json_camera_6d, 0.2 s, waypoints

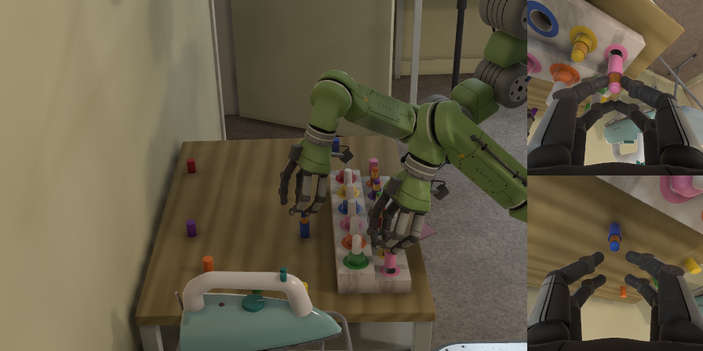R 69 61 1553, -27 88 39, 38 47 -79, 27, tips 18 -22 147, 18 22 147, -18 21 146, -18 -22 147. L 229 129 1400, -34 88 33, 41 46 -79, 10, tips 18 12 146, 18 -14 146, -18 -5 143, -18 6 143. Base. Camera 946, -5 -85 -52
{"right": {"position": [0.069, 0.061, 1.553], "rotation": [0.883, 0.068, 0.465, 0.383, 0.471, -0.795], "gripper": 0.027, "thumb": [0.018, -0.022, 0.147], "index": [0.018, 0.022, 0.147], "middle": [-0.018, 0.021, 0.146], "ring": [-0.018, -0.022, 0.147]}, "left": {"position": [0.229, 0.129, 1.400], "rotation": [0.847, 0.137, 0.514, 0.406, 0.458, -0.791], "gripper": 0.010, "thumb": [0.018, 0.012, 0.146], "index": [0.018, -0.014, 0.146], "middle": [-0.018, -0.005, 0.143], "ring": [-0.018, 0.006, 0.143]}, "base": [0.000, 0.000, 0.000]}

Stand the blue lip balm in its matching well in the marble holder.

{"right": {"position": [0.069, 0.063, 1.554], "rotation": [0.882, 0.073, 0.466, 0.382, 0.468, -0.797], "gripper": 0.028, "thumb": [0.018, -0.022, 0.147], "index": [0.018, 0.022, 0.147], "middle": [-0.018, 0.021, 0.146], "ring": [-0.018, -0.021, 0.146]}, "left": {"position": [0.229, 0.133, 1.402], "rotation": [0.848, 0.136, 0.513, 0.406, 0.455, -0.793], "gripper": 0.000, "thumb": [0.018, -0.004, 0.138], "index": [0.018, 0.011, 0.133], "middle": [-0.018, 0.010, 0.135], "ring": [-0.018, -0.009, 0.135]}, "base": [0.000, 0.000, 0.000]}
